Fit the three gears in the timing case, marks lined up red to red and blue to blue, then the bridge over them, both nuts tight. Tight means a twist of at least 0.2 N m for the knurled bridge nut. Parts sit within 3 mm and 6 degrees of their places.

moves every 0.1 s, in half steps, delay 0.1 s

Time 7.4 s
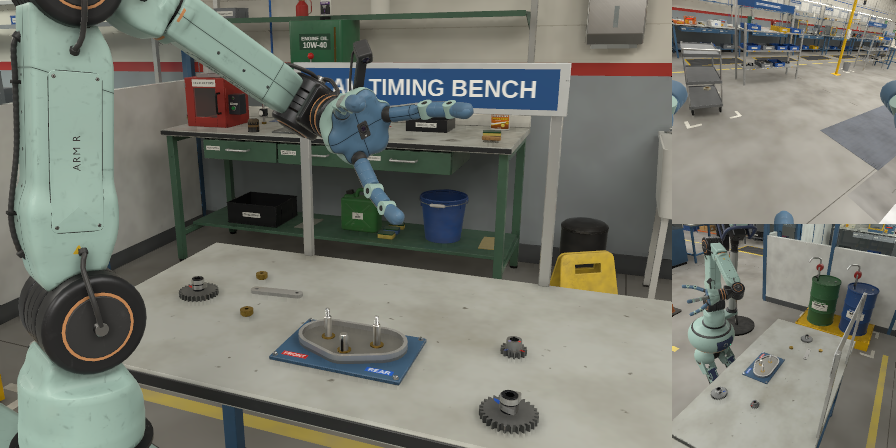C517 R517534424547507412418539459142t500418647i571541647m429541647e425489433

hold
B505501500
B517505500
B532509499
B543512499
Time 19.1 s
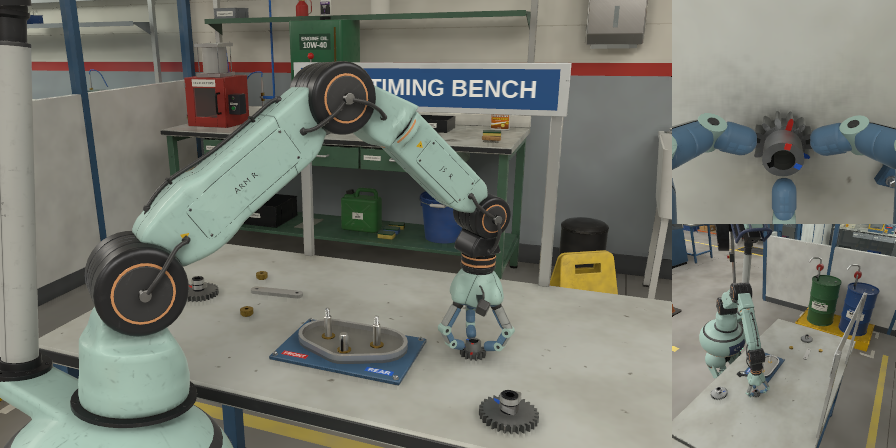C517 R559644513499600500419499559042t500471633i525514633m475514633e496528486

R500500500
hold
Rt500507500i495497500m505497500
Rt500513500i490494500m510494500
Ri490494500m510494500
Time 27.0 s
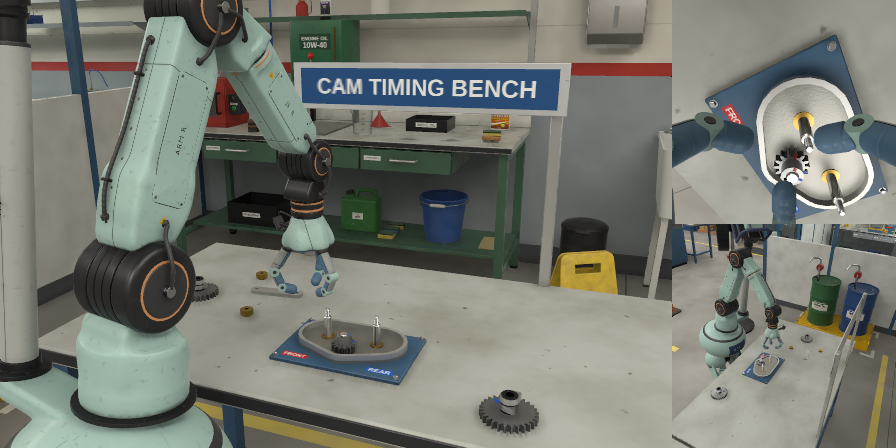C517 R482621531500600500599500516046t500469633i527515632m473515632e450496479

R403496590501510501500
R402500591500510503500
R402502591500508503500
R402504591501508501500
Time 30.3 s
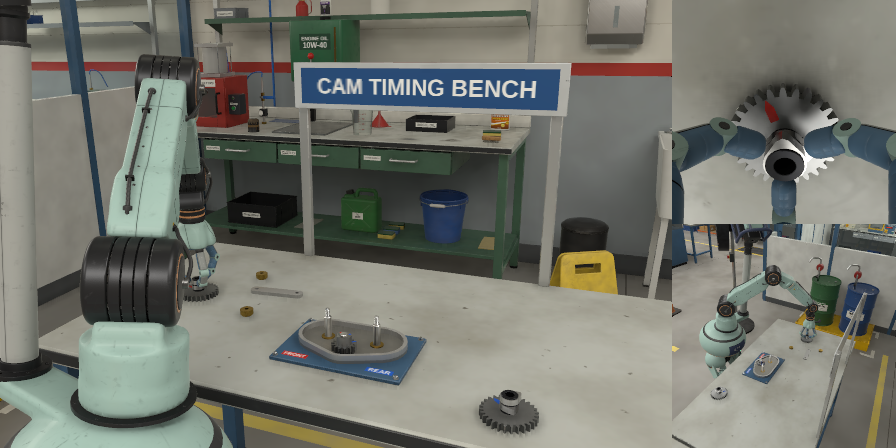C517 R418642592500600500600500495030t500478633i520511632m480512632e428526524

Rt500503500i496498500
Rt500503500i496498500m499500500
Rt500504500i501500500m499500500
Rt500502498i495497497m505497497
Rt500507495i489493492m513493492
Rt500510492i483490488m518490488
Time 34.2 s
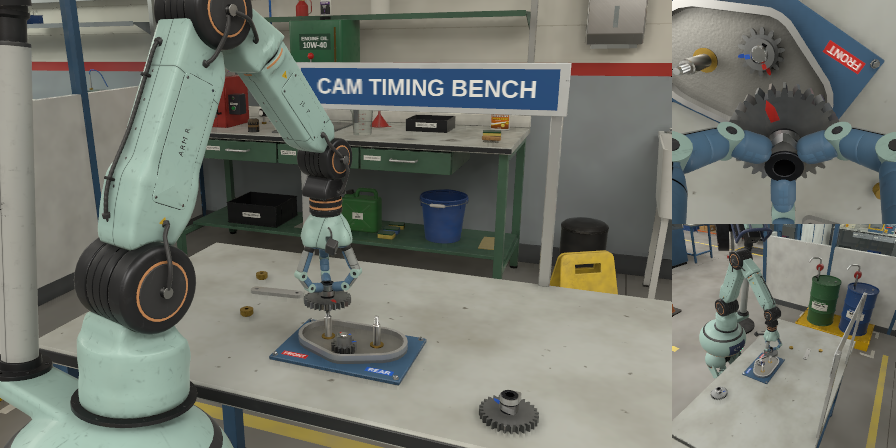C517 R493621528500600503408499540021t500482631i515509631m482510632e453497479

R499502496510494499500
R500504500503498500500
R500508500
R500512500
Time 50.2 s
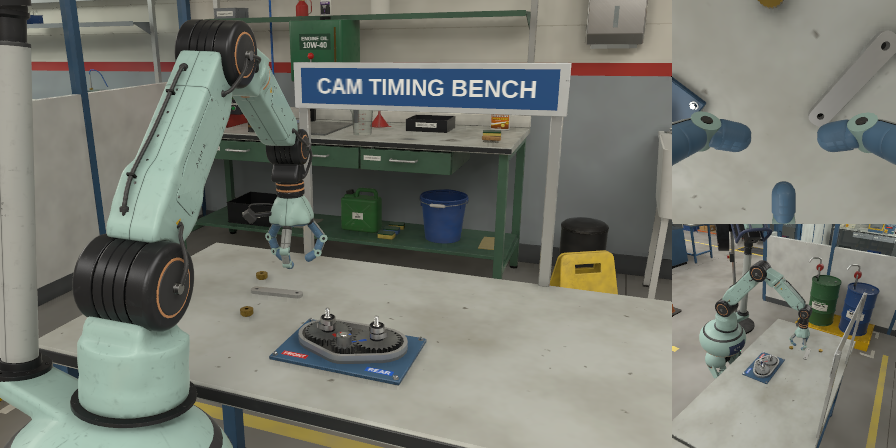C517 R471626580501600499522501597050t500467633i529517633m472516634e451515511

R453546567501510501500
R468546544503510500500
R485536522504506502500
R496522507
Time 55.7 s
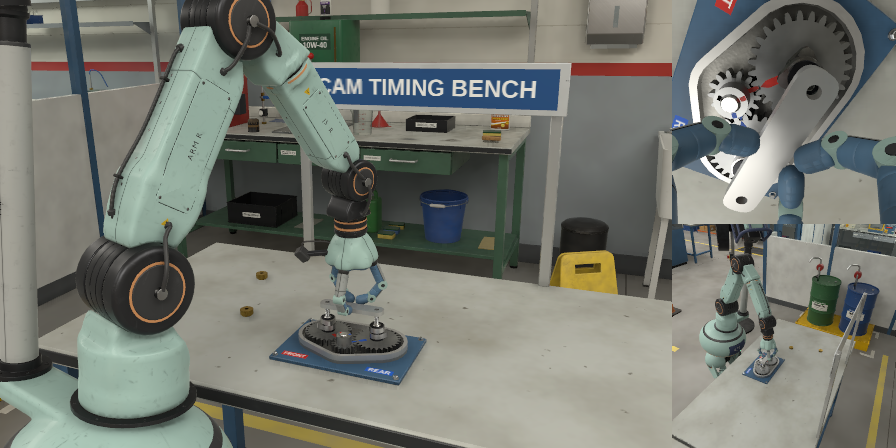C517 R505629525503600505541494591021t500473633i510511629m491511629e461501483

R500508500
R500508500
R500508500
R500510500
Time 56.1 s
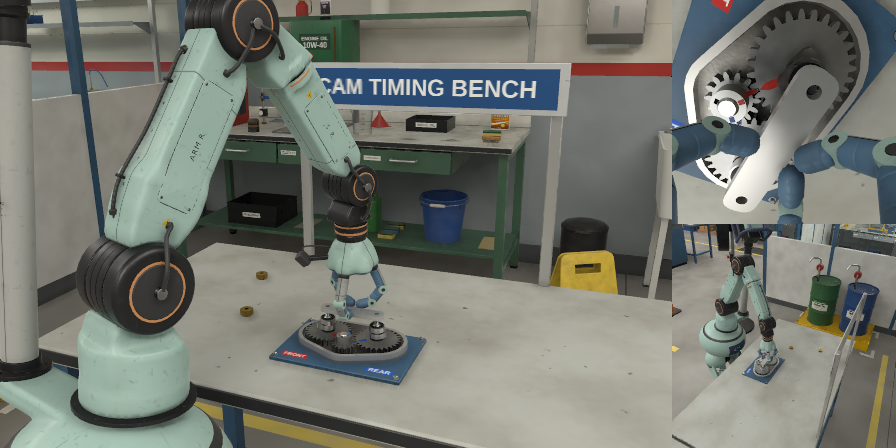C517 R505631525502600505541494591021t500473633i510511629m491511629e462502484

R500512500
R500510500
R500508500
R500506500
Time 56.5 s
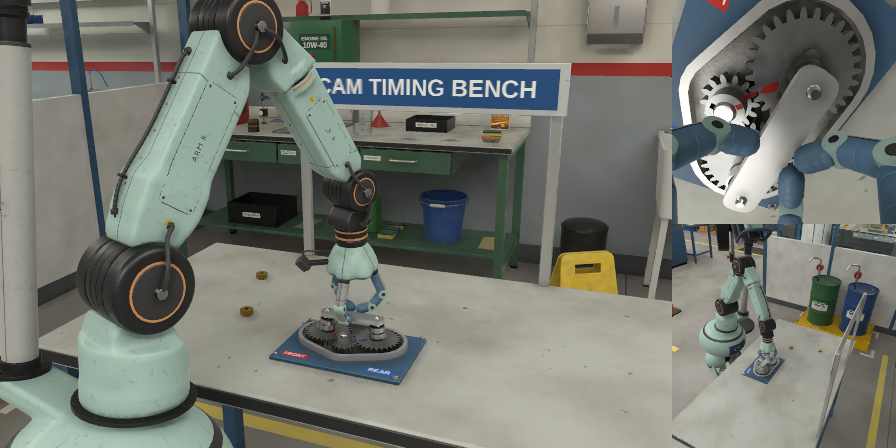C517 R505633525502600505541494591021t500473633i510511629m491511629e463503485

R500506500
hold
hold
Rt500505497i498496498m501496498
Rt500499500i500499500m501500500
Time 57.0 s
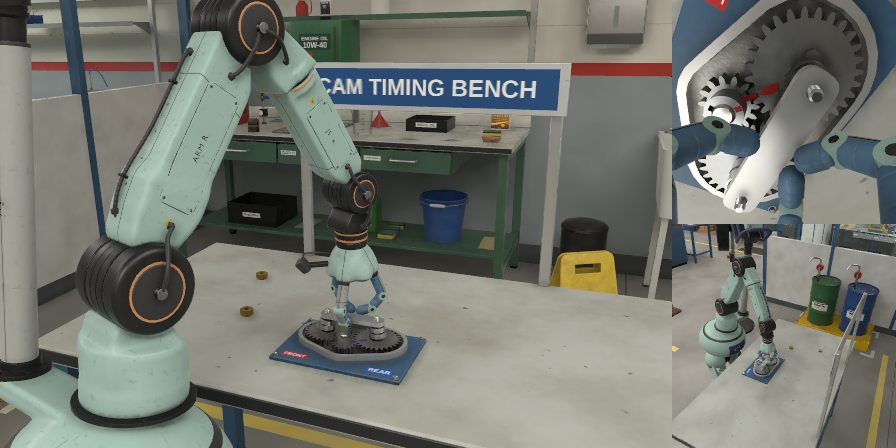C517 R505634525503600505541494591021t500473633i510511629m491511629e463503485

Rt500498500i502501500m498501500
Rt500496500i504502500m496502500
Rt500492502i514506502m486506502
Ri514505503m485505503
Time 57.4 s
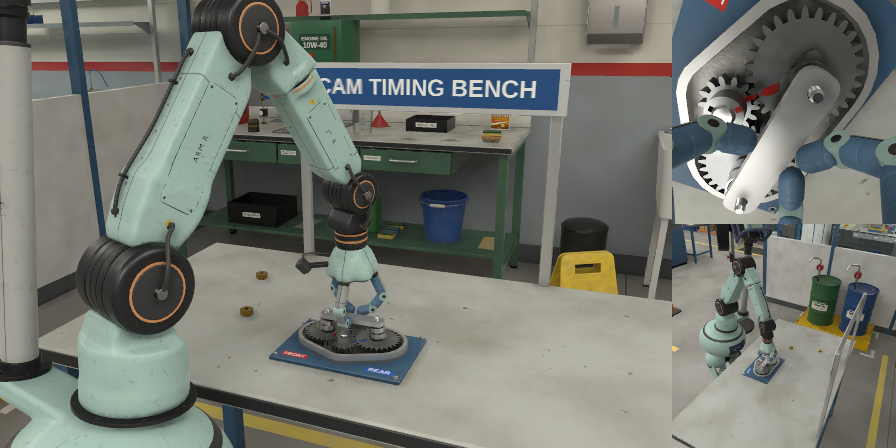C517 R505634525502600505541494591030t500469633i514513629m487513629e464503485

Rt500499500i512503503m487503503
Rt500503499i507501502
R500494500m496500501
R500486500t500502499i502500501
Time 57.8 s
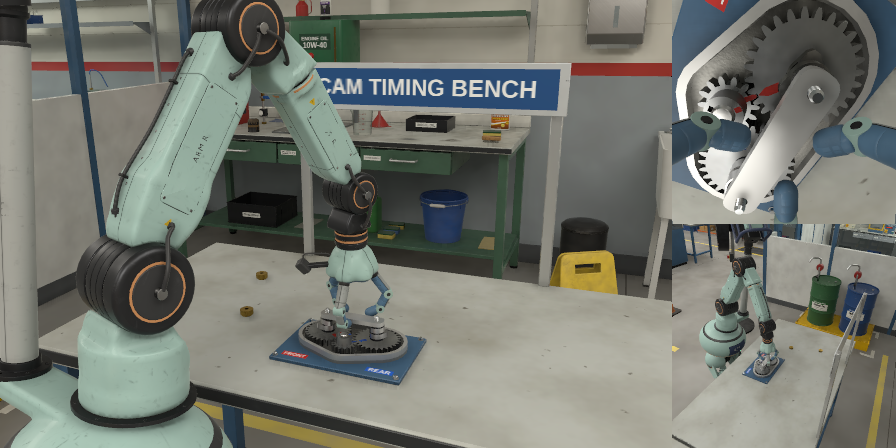C517 R505634525502600505541494591045t500468633i526516632m475516632e463503485

R500474500m499500501
R500462500
R488458508500488500500
R467462520499466499500
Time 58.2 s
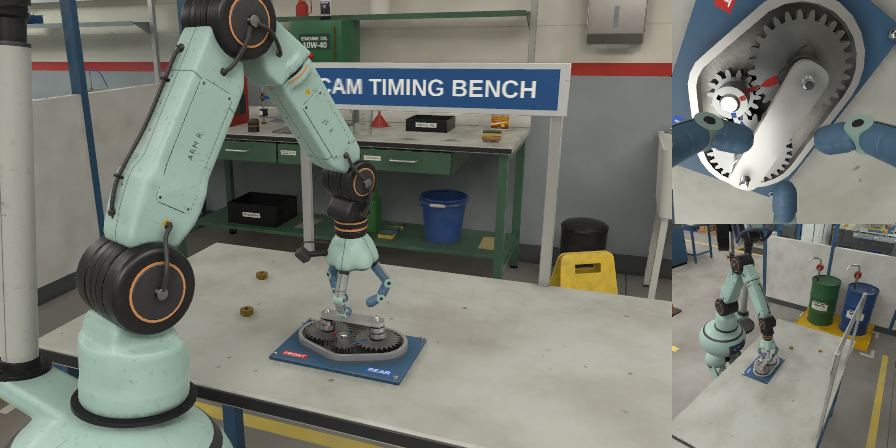C517 R505628525503600505540494591046t500469632i526516633m474516633e461501483

R441470537497444497500
R418478553497426497500
R405486563496416498500
R399496565496414498500
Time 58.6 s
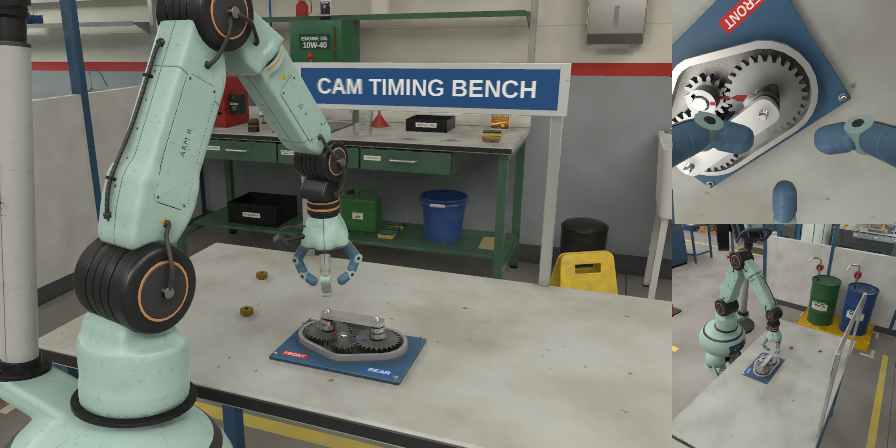C517 R491621535503600504495496600046t500469632i526516633m474516633e453498481

R396504568497412500500
R396512568496410501500
R398522567496412501500
R404532564497414503500
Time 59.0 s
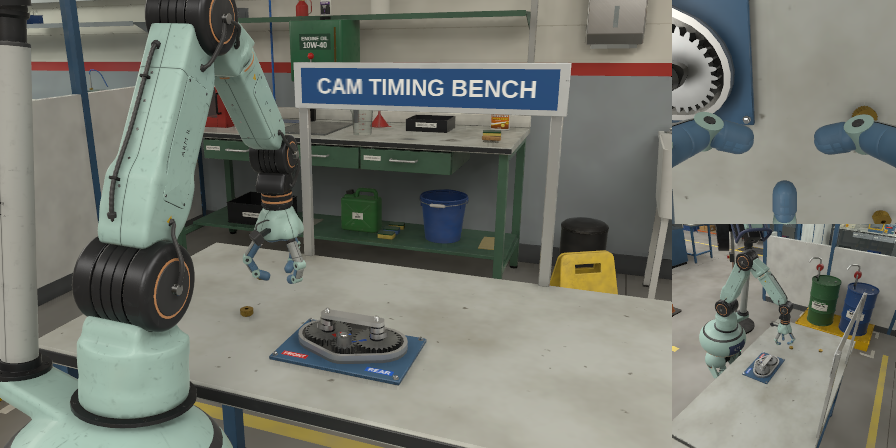C517 R465624552502600501428501569046t500469632i526516633m474516633e446500490

R414542557498412504500
R435550542500414503500
R461548526500424503500
R481538512500442503500
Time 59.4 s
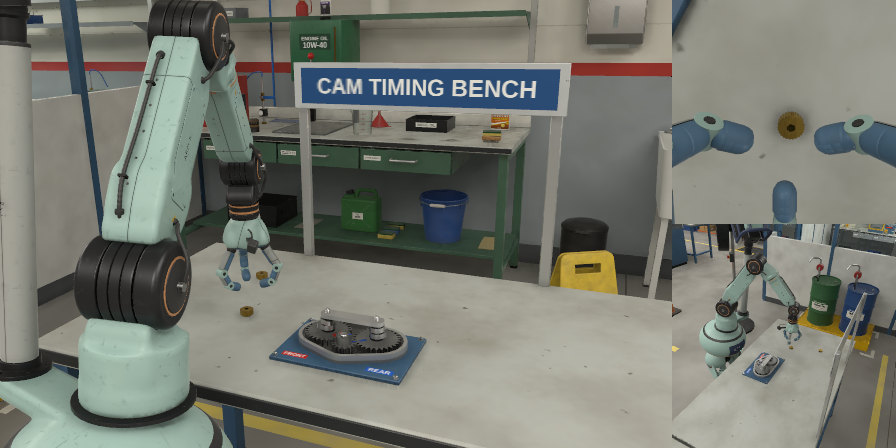C517 R450634561500600500401500511046t500469632i526516633m474516633e443507502

R494522503501466501500
hold
R500502500500498500500
hold
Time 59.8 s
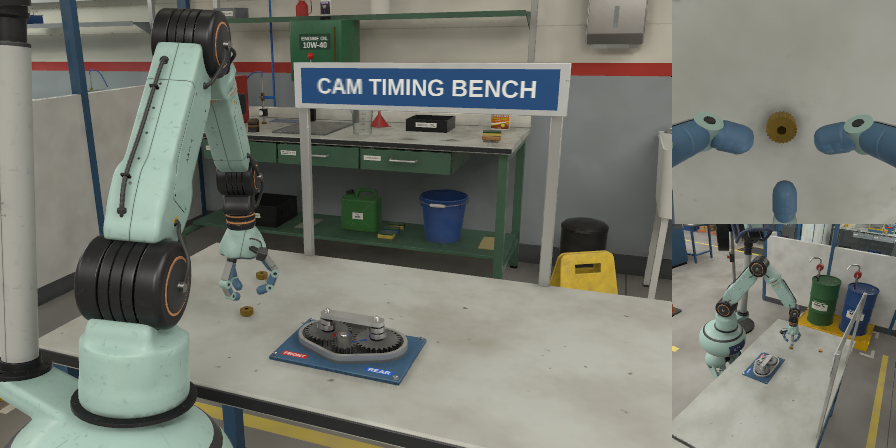C517 R449636562500600500400500496046t500469632i526516633m474516633e443508504

hold
R501508501t500504500i497498500m503498500
R501518501
R501526504t500503500
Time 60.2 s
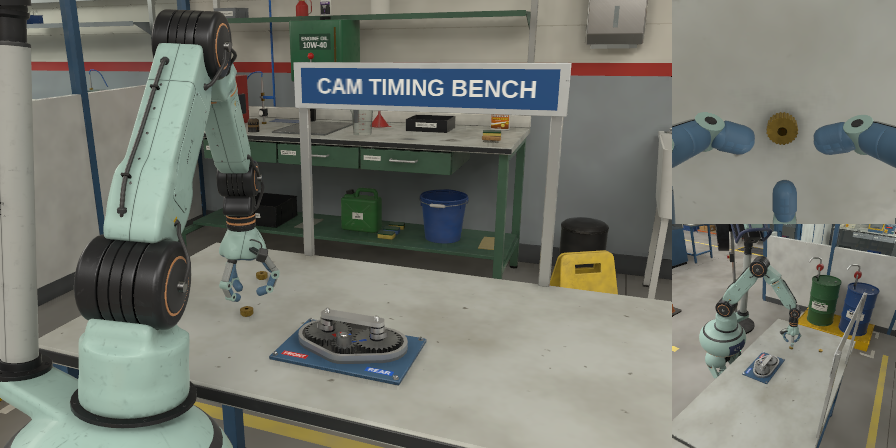C517 R449638562500600500400500496043t500471632i525515633m475515633e443509505

R501530504t500502500i498498499m502498499
R500534503t500501500i499499500m501499500
R499532501
R500526500
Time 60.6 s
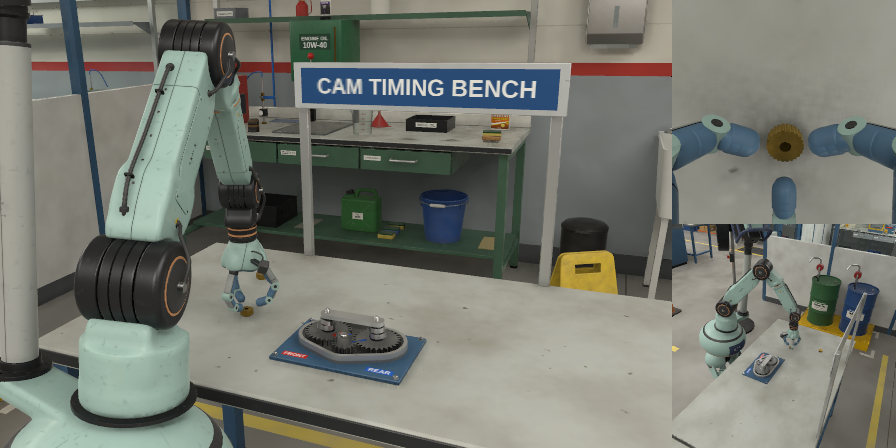C517 R450645563500600500400500496038t500473632i523513632m477513632e444512509

R500516500
R500508500
hold
hold
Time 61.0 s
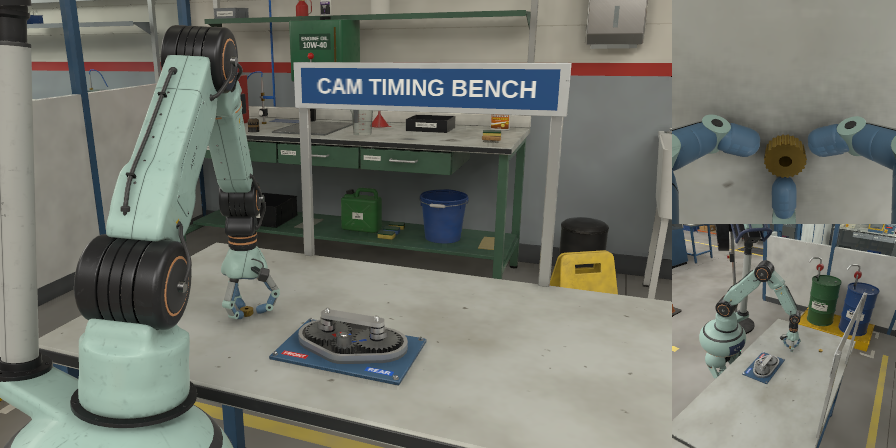C517 R450648563500600500400500496037t500473632i523513633m477513633e444514512

Rt500504500i496497500m504497500
hold
Rt500504500i495497500m504498500
Rt500503500i495498500m505498500
Rt500503500i495498500m504498500
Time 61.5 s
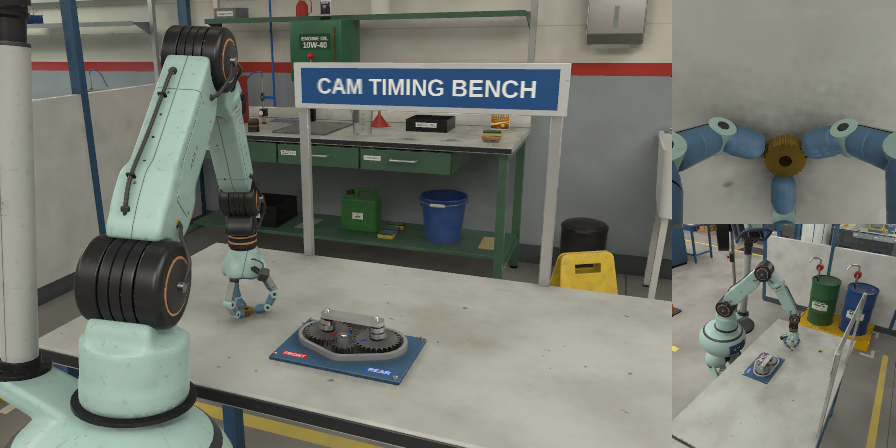C517 R449648563500600500400500496029t500477633i519511633m481511633e444514511

Rt500503500i495498500m504497500
Rt500504500i500500499m500500499
Rt500502498i495497496m505497497
Rt500508494i486492490m514493490
Rt500513490i479488483m521488483
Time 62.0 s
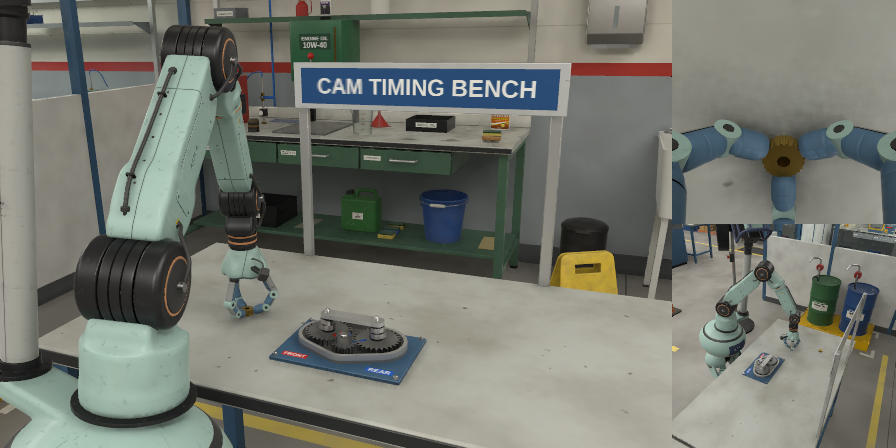C517 R450648563500600500400500496024t500480633i517510632m483510633e444514511

R500498500t500515490i478488482m522488482
R500492500
R500484500
R501474499500498500500
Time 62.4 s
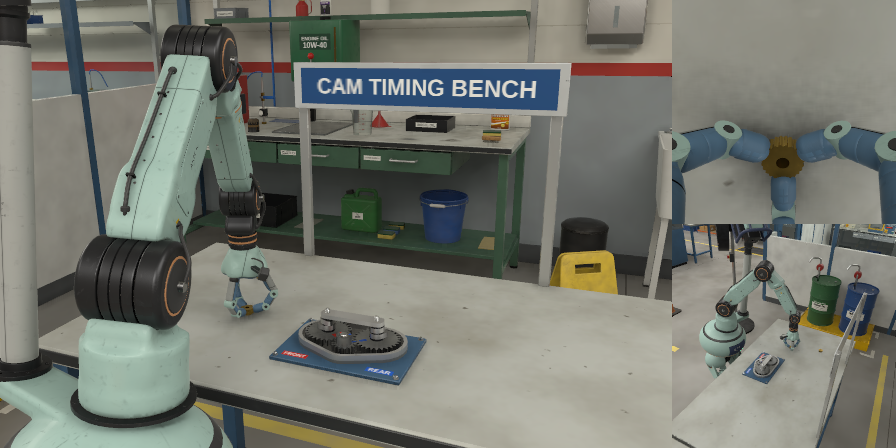C517 R450647563500600500400500496022t500481632i516509632m484509632e444513510

R503460497500496500500
R514438489500488500500
R529424475500480500500
R555422456500474500500
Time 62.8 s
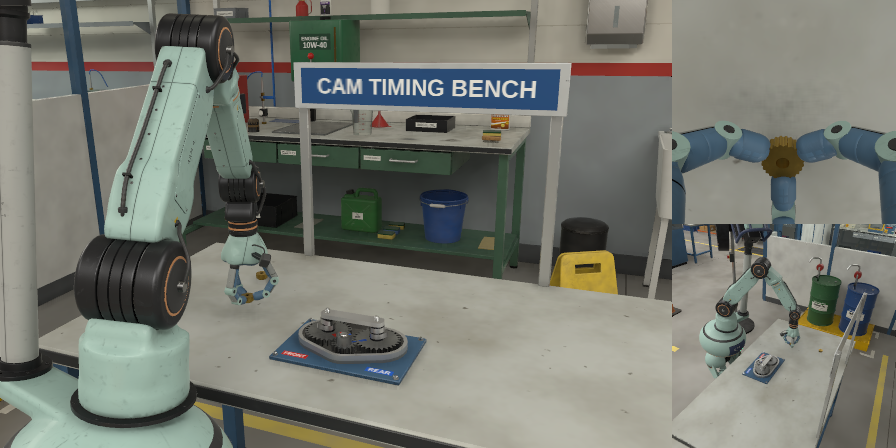C517 R452636561500600500401500489022t500481632i516509632m484509632e444506501

R578430440499472501500
R589448429499470501500
R597466425500470500500
R601484420499470499500
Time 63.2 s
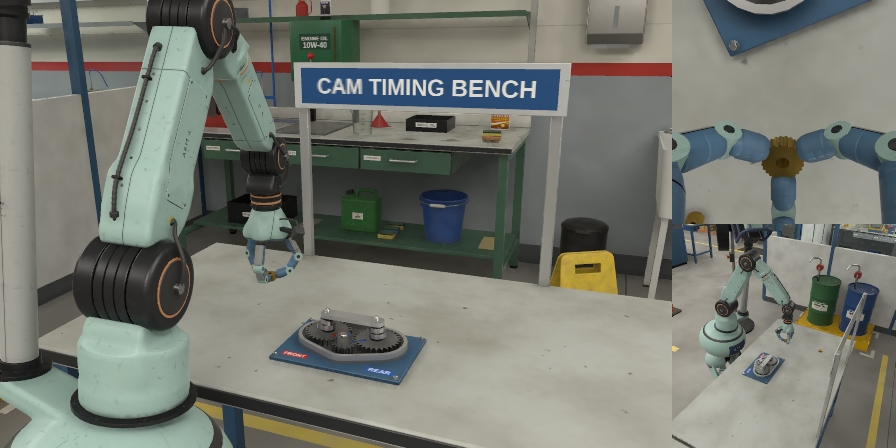C517 R469622547499600501405500468022t500481632i516509632m484509632e448498486

R597498425499470499500
R587514431499470499500
R569524445499472499500
R543526467499476499500
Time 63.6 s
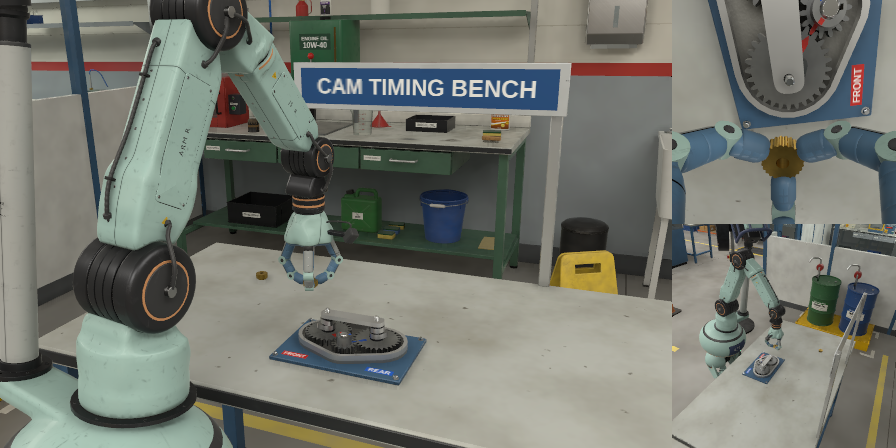C517 R487622533499600501413500450022t500481632i516509632m484509632e452498481

R520524484499482499500
R506514494499490499500
R501506499
hold
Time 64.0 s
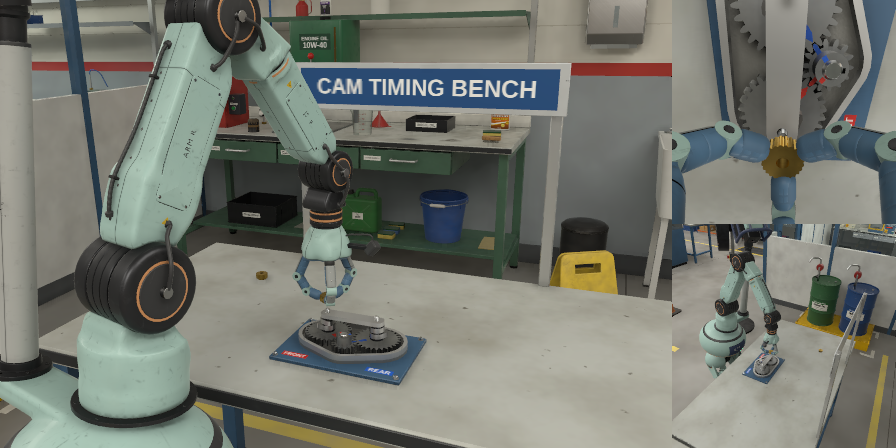C517 R493626528500600500421500438022t500481632i516509632m484509632e456499483

hold
R500506500
R500510500501500499500
R500510500
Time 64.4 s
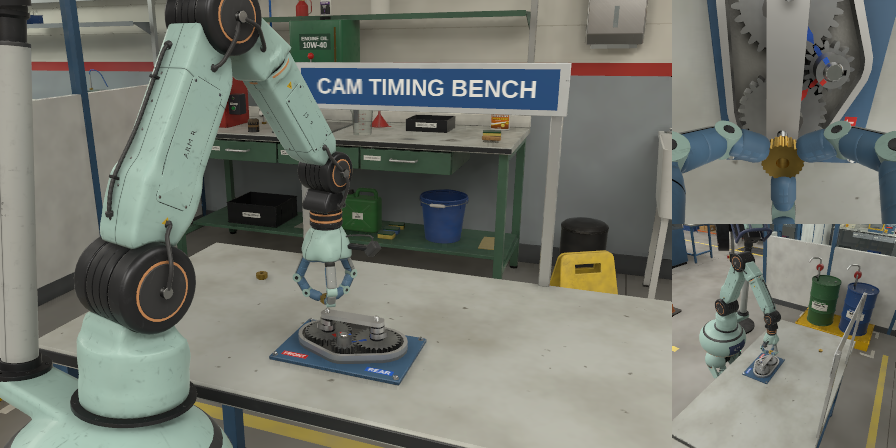C517 R493627528500600500421500438022t500481632i516509632m484509632e456499483

R500508500
R501508501
R501508501
R500508500i478489483m522489483
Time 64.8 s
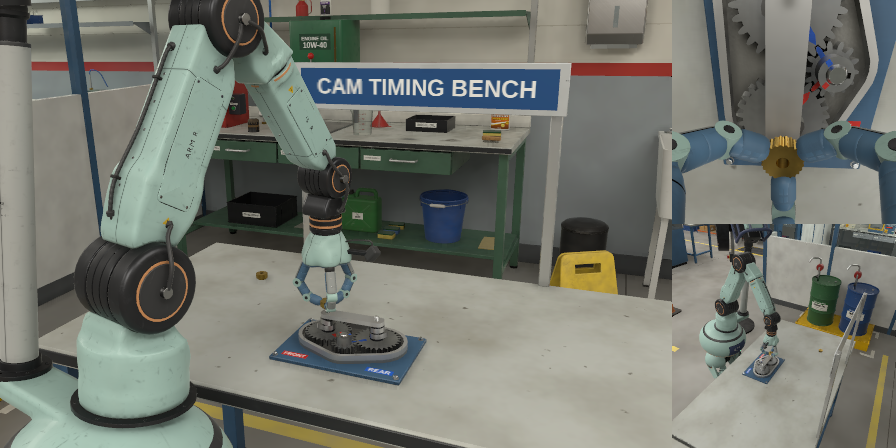C517 R493629528500600500421501438022t500481632i516509632m484509632e457500484

R499508499
R500504500
hold
hold
R500502500500524500500
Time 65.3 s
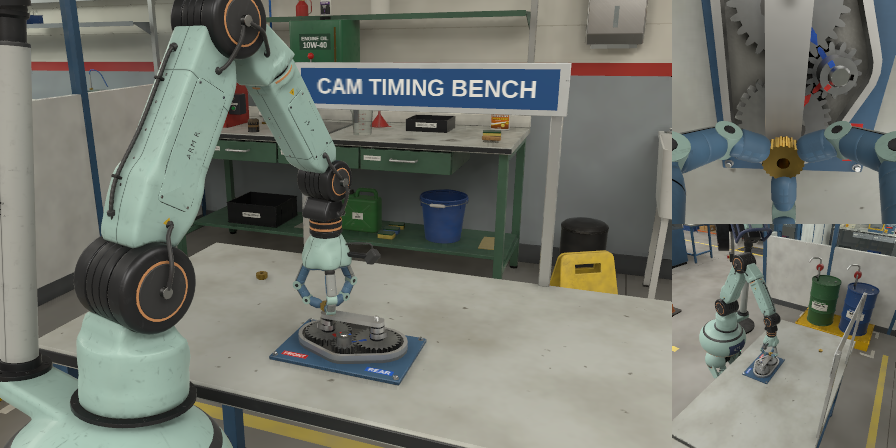C517 R493630528500600501421501438022t500481631i516509632m484509632e457501485

R500502500500550500500
R500502500500578500500
R500502500500600500500
R500502500500614500500
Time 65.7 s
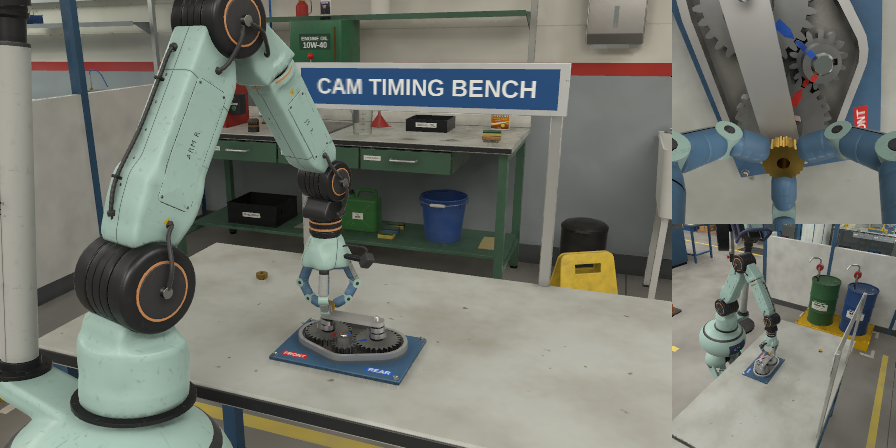C517 R493630528500600501402501479022t500481631i516509632m484509632e457501485

R501502501500614500500
R501502501500616500500
R501502501500614500500
R501502499500618500500
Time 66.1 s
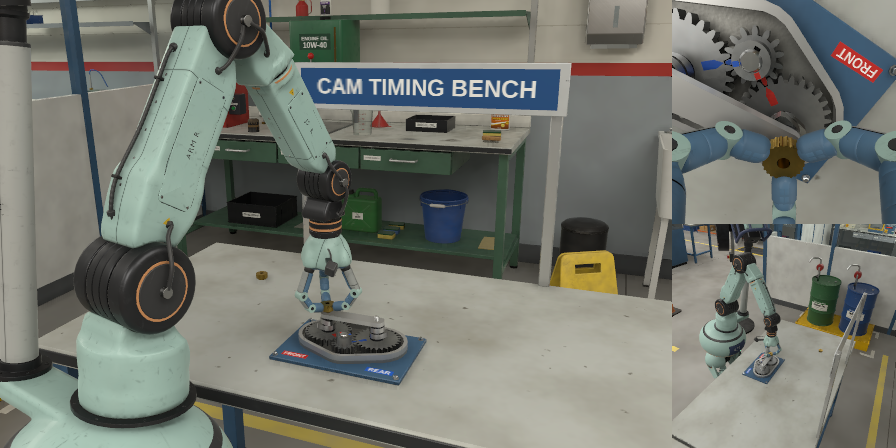C517 R493630528501600501420500560022t500481631i516509632m484510632e457501485

R501502499500616500500
R501502499500614500500
R501502499500612500500
R500502500500616500500
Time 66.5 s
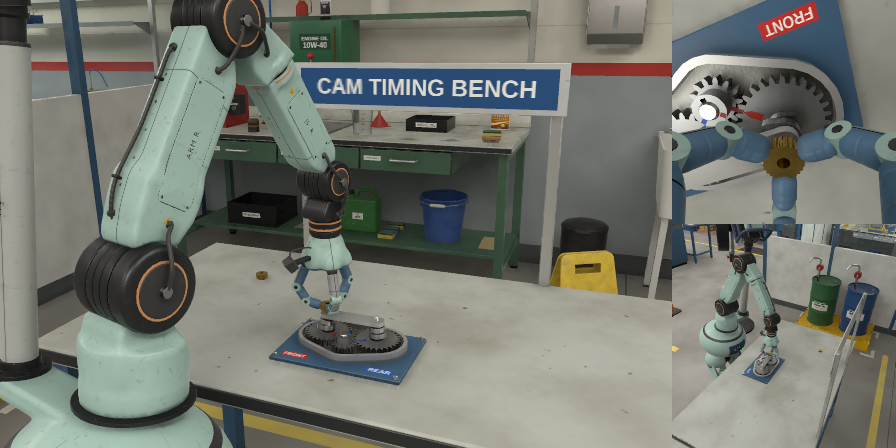C517 R493630528501600501484499599022t500481631i516509632m484510632e457501485

R501502499500612500500
R501502499500614500500
R501502499500616500500
R501502499501614501500
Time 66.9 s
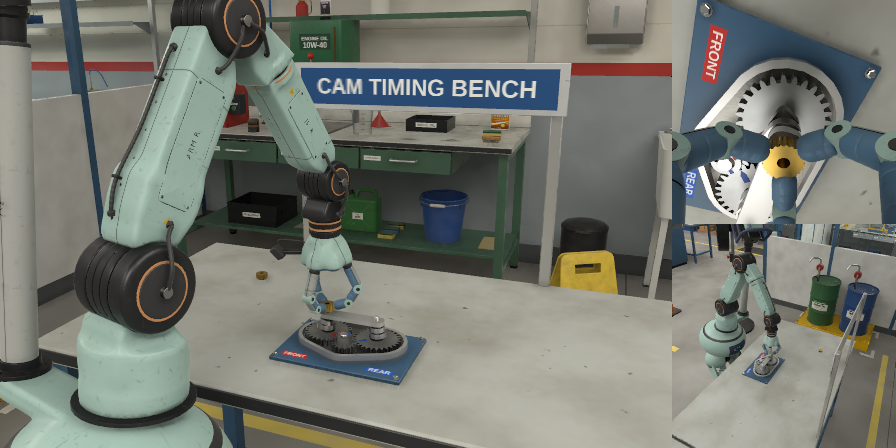C517 R493631528501600500566499576022t500481631i516509632m484510632e457501485

R500502500501614501500
R500502500500616500500
R500502500500612500500
R500502500500616500500
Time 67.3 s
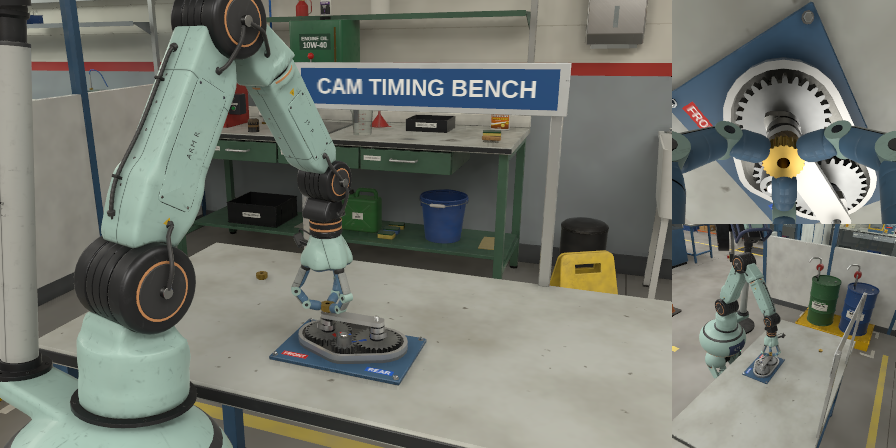C517 R493631528501600501599499489022t500481632i516509632m484510632e457501485

R500502500500614500500
R500502500500612500500
R500502500500616500500
R500502500500614500500
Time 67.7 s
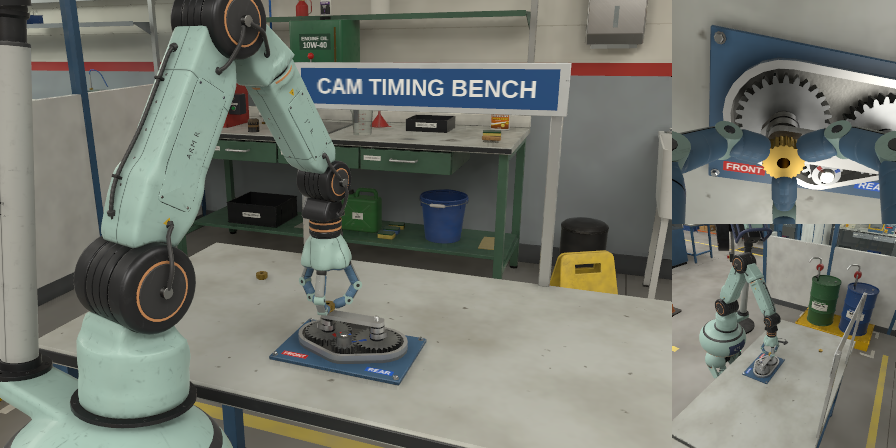C517 R493631528501600500564500423022t500481632i516509632m484510632e457501485

R500502500500614500500i477490483m522489482
R500502500500614500500
R500502500500608500500
R500502500500566500500
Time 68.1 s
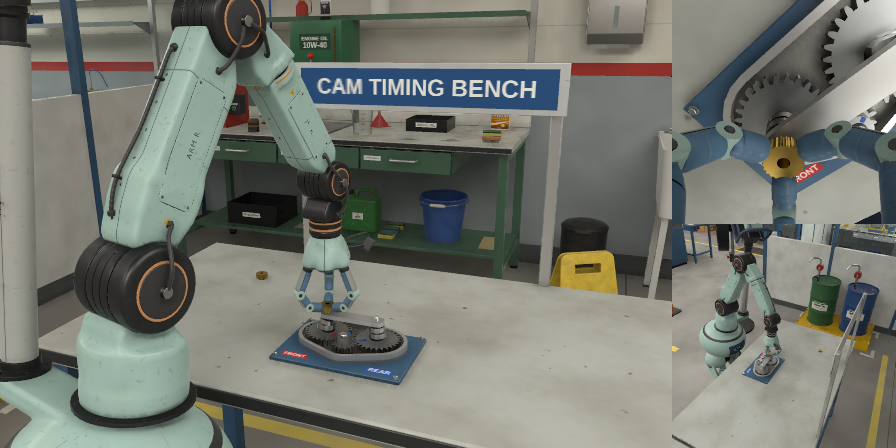C517 R493631528501600500473500404022t500481631i516509632m484510632e457501485

hold
hold
hold
Rt500507495i487495492m513494492
R500502500501494501500t500499500i499500500m501500500
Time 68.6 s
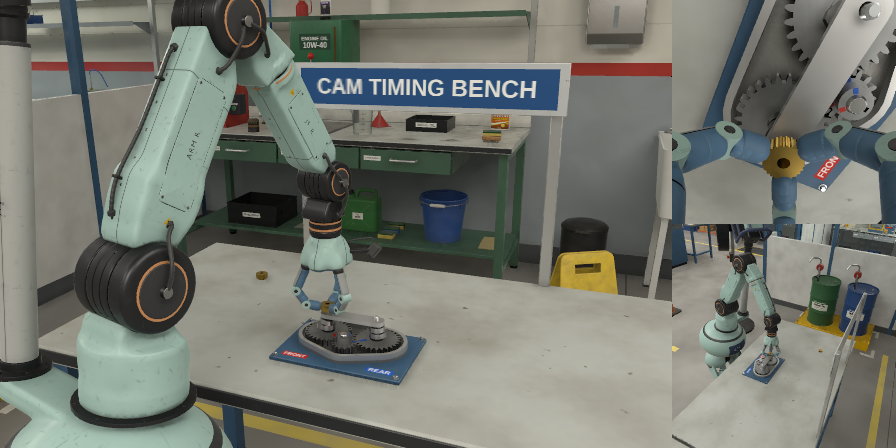C517 R493631528501600500455500411022t500481631i516509632m484510632e457501485

R500502500501480501500t500498500i502501500m498501500
R500502500500462500500t500496500i504502500m497502500
R500502500500430500500t500496500m497502500
R500500500500400500500
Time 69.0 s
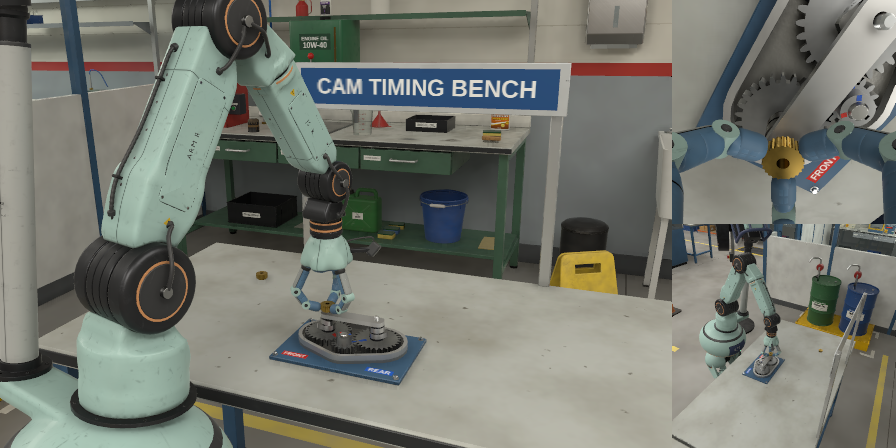C517 R493631528500600500475500403027t500478632i518511632m481511632e457501485

R500500500501388499500t500499500i502501500
R501500501501384499500m499501500
R500500500500386500500t500500501
R500500500499384501500
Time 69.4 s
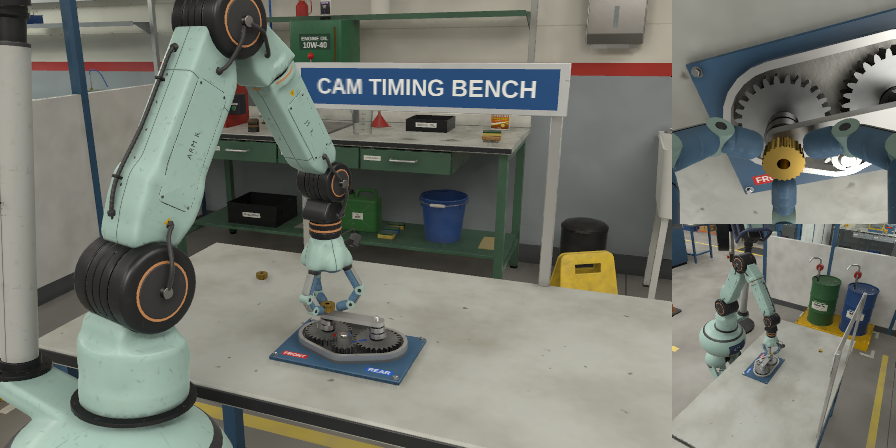C517 R493631528501600501547500412032t500476632i520512632m480512632e457501485

R500500500500386500500
R500500500500386500500
R500498500500384500500
R500500500500384500500
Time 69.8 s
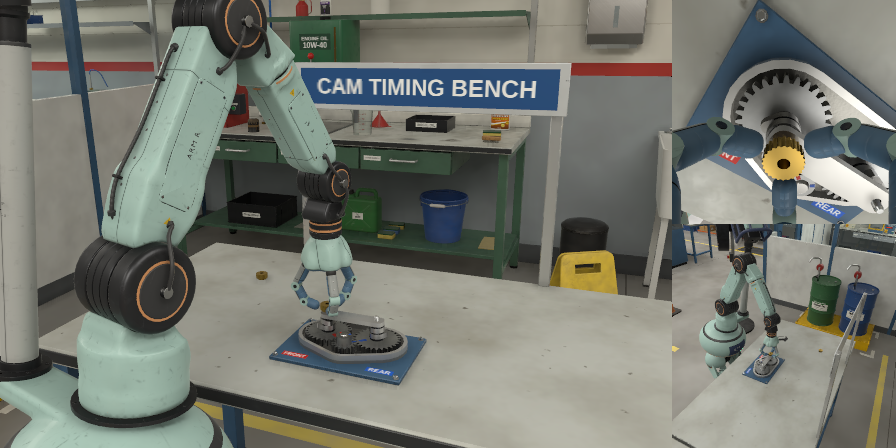C517 R493631528501600500598499479032t500476633i521512632m479512632e457501485

R500500500500384500500
R500500500500384500500
R500500500500386500500
R500500500500384500500
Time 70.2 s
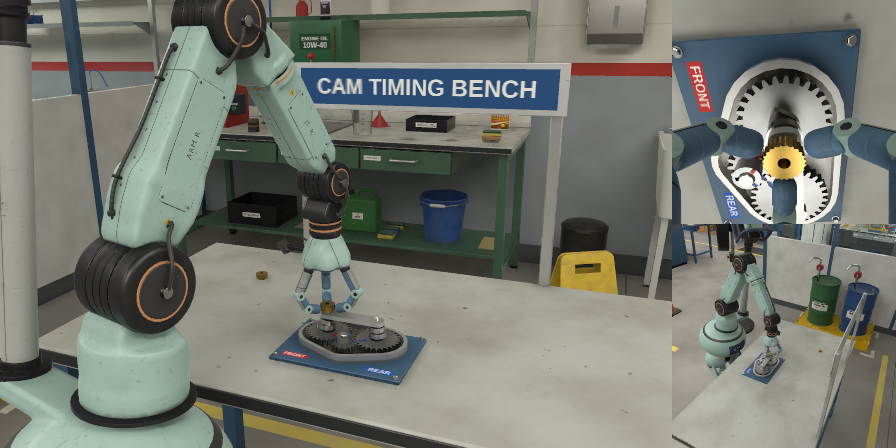C517 R493631528501600501579499562032t500476633i521512632m479512632e457501485

R500500500500386500500
R500500500500384500500
R500500500500384500500
R500500500499386499500
